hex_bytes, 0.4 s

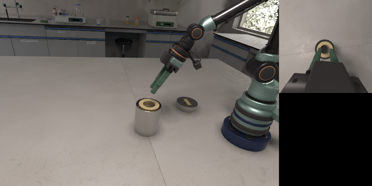R 76 295 600, -46 89 1, 2 0 100, 28. Camera 488, 4 47 88, 100 -8 0

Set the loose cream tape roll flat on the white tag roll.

8367F96087FE807801000
